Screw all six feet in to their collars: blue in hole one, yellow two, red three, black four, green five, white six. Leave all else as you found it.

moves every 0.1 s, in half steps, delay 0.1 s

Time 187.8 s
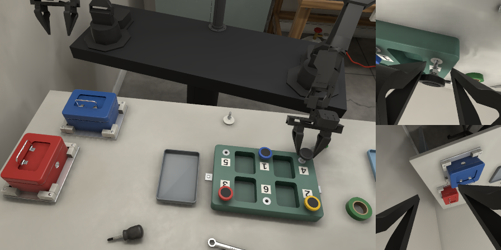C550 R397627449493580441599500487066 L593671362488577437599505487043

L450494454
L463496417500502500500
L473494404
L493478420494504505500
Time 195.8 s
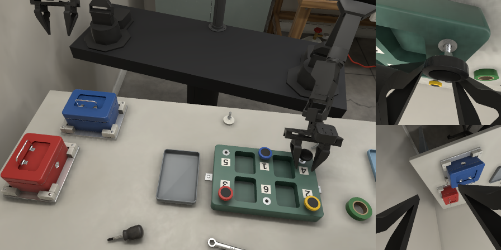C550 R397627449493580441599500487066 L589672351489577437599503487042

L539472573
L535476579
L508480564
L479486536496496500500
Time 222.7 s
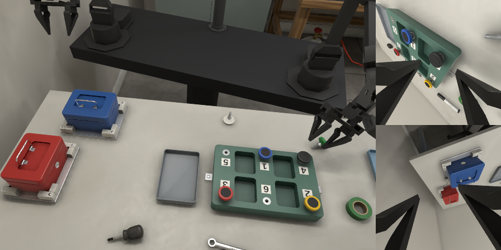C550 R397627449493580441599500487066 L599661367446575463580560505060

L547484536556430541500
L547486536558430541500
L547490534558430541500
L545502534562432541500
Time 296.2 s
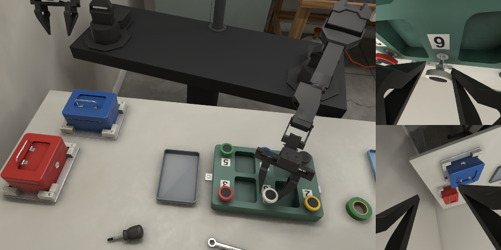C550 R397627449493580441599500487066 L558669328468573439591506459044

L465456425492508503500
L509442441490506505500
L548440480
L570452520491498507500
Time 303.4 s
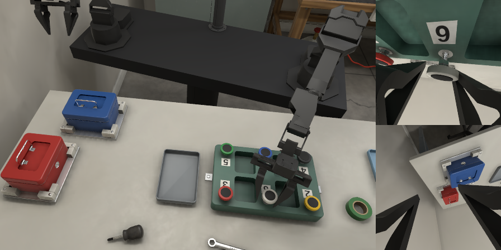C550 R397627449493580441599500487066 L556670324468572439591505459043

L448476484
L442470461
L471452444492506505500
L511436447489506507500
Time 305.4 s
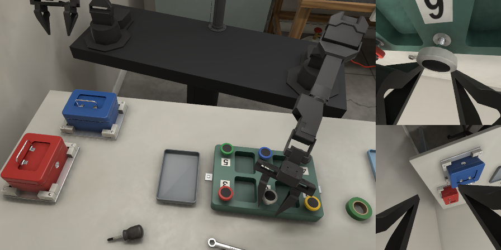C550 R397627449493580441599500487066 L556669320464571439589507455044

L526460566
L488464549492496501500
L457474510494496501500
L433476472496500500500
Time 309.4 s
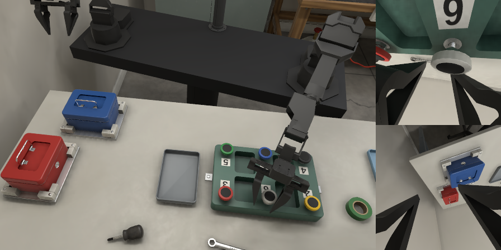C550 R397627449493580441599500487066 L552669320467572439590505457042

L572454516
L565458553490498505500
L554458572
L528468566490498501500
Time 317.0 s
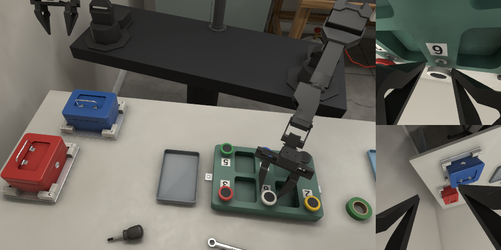C550 R397627449493580441599500487066 L558671328468573439591506459044

L466470433
L508462449492506505500
L543454482
L564452514491500507500
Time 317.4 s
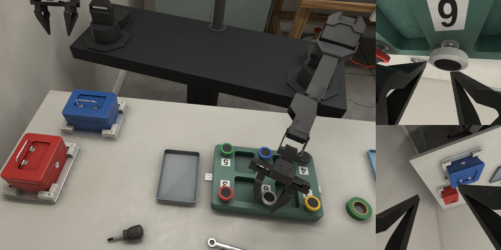C550 R397627449493580441599500487066 L554670320466572439590505456042

L559450549
L556448563
L527448556
L490450541
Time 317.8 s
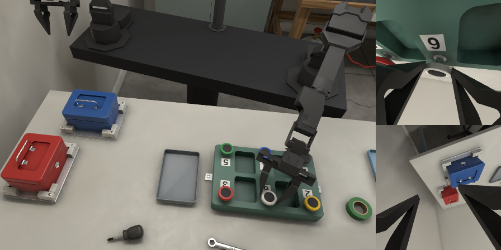C550 R397627449493580441599500487066 L559671328464572440589507455043

L456464506492496501500
L435476474494500501500
L433478442
L433476428494506501500
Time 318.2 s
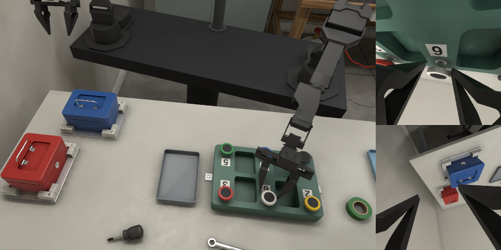C550 R397627449493580441599500487066 L558671328468572439591506459044

L466472435
L508466449494506505500
L541454482493504507500
L561450513491500507500
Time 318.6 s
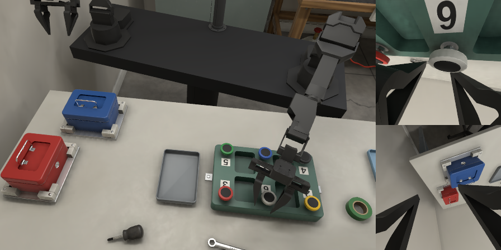C550 R397627449493580441599500487066 L554670320466572440589505456042

L558448545
L556448561488498503500
L523448558
L486450543490496503500
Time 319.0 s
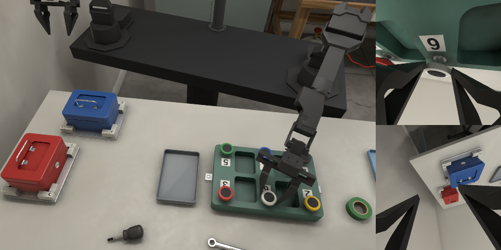C550 R397627449493580441599500487066 L559671328464572440589506455043

L455462510494496503500
L434474480496500500500
L441476469
hold
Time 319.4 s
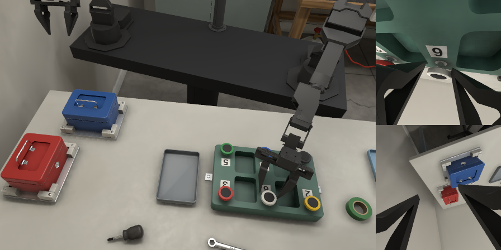C550 R397627449493580441599500487066 L558671329468573439591506460044

hold
hold
hold
hold
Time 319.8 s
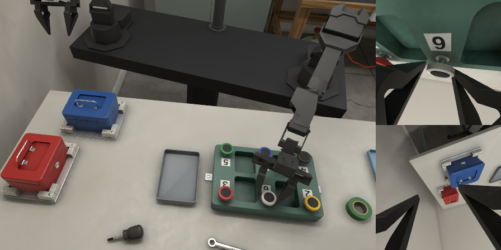C550 R397627449493580441599500487066 L557671326469572439591505459044

L445474487496508504500
L441472463
L469468448
L510464453494506505500
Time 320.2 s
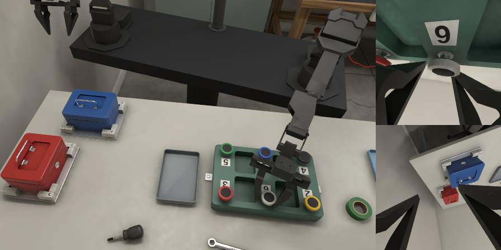C550 R397627449493580441599500487066 L555671323468573439591504458043

L543452482491502507500
L563446511489498507500
L560444545489498507500
L556444561
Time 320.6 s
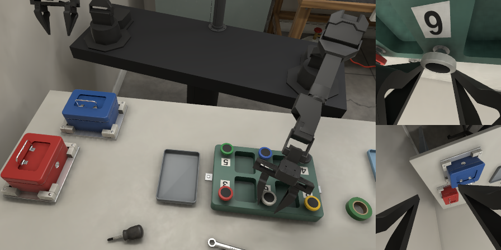C550 R397627449493580441599500487066 L557671322465572440589506455044

L525444558
L486446543490496505500
L456458506492496505500
L435470472496500502500
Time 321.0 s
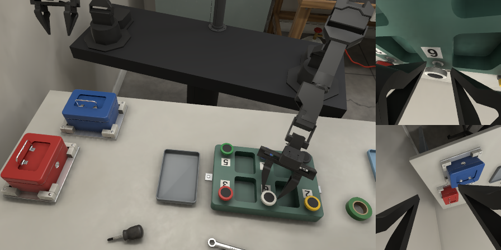C550 R397627449493580441599500487066 L560671331466572439590506457042

L438472439
L441470427
L469454441490506503500
L501440462488506505500
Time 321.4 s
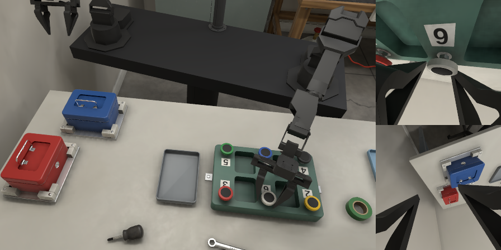C550 R397627449493580441599500487066 L555671323468573439591505458043

L525442492
L542454516490500505500
L538452539
L530446548
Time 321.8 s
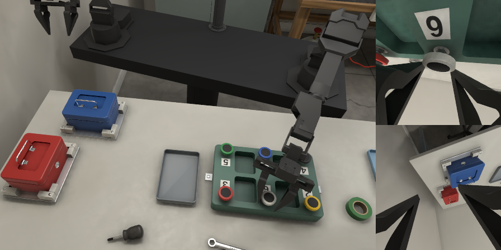C550 R397627449493580441599500487066 L557671323466572440590506456043

L514446541
L490450529
L472462502494500503500
L458470478496500502500
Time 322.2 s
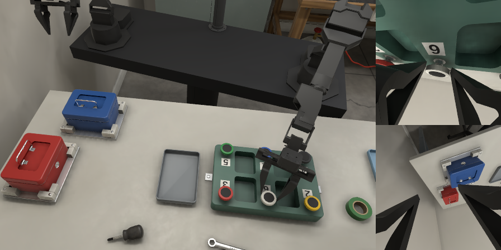C550 R397627449493580441599500487066 L559671329467572439590505457042

L456472456496502502500
L457476444
L476476450
L501470462494504505500
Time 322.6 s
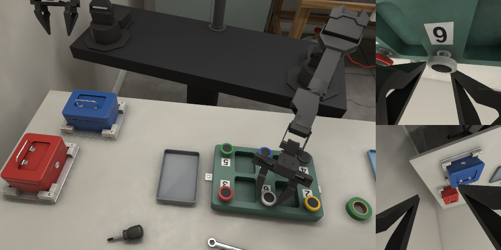C550 R397627449493580441599500487066 L556670323467572439590505457042

L525460490492502505500
L539452511491498507500
L532448519
L527446516490500503500
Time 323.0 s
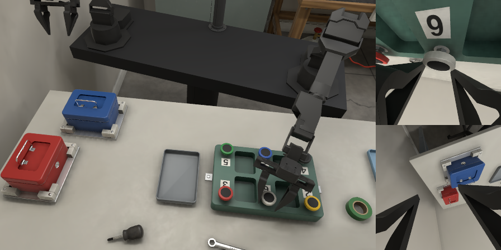C550 R397627449493580441599500487066 L557670323465572439590507456043

hold
hold
hold
L508448495490498503503
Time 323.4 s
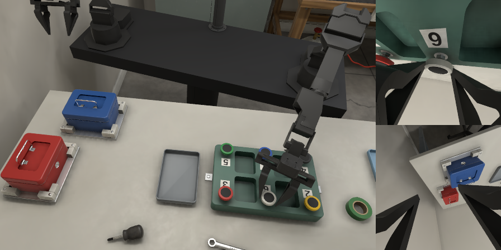C550 R397627449493580441599500487066 L558671325465572440589506455043

L496450500490498503494
L494452503
hold
hold
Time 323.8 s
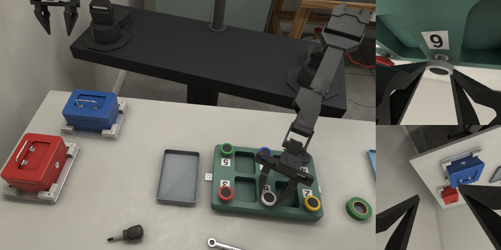C550 R397627449493580441599500487066 L558671326466572439590506456039

L496452498490502503500
L496466496494516503496
L494480497496532500500
L494484497496546500500
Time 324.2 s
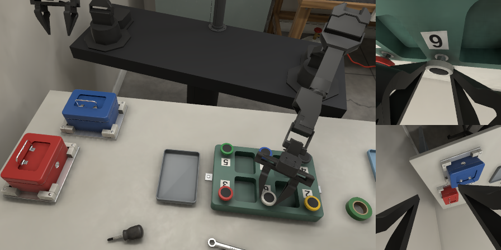C550 R397627449493580441599500487066 L557671326464572440588505453040

L492482495496550502500
L492482495496550504500
L492480495497548506526
L493480495497534506500
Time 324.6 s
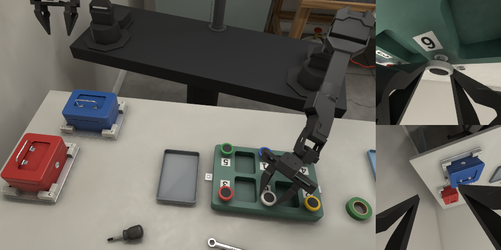C550 R397627449493580441599500487066 L557671326450572451572504431040

hold
hold
hold
L497478490496502502500
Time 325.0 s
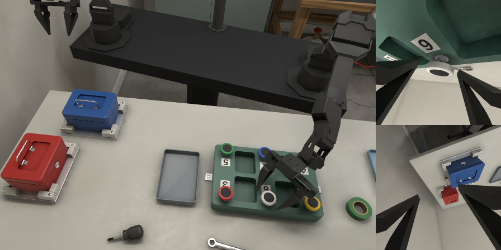C550 R397627449493580441599500487066 L556671327444571458564505423066

hold
hold
L499480492
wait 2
L497448492492500505500
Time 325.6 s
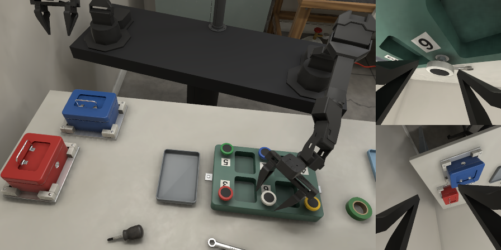C550 R397627449493580441599500487066 L556671327443571459563505423066

L494416497490500505500
L497388506494496505500
L504360518498490502500
L518342545506480495500
L534342569513470489500
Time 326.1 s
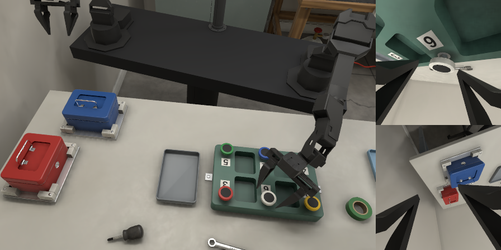C550 R397627449493580441599500487066 L557667328445573460565508425066

L548346588515460483500
L555358598514454479500
L556368591506456481500
L551380580501462484500
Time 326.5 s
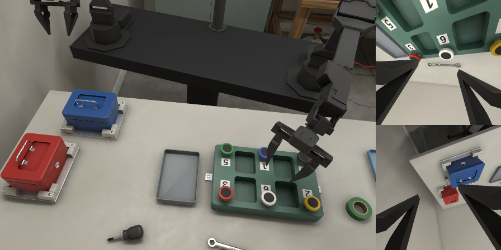C550 R397627449493580441599500487066 L562653337457581461577511438066

L539400559495474490500
L528418540493484495500
L514438525
L507450515
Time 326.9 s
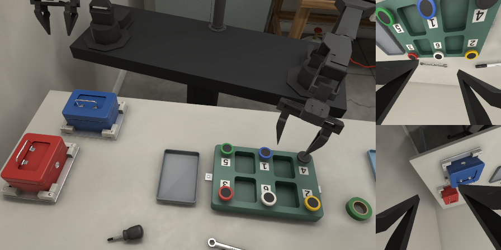C550 R397627449493580441599500487066 L569641348474587457590505456066

hold
hold
hold
hold
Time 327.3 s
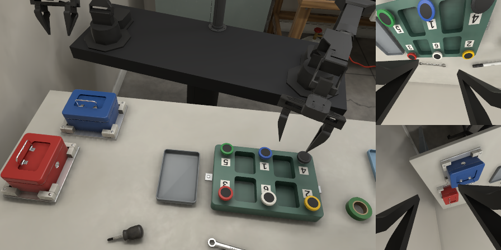C550 R397627449493580441599500487066 L570639349475587457590504457066

hold
hold
hold
hold
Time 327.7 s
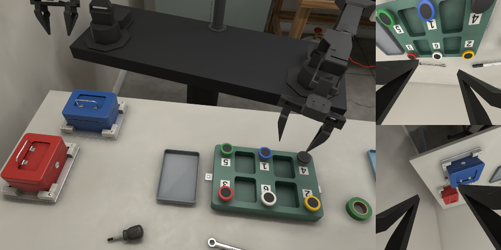C550 R397627449493580441599500487066 L570639349475587457590504457066

hold
hold
hold
hold
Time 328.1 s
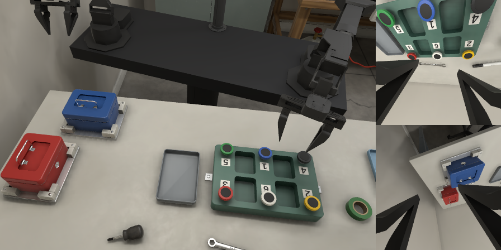C550 R397627449493580441599500487066 L570639349475587457590504457066

done
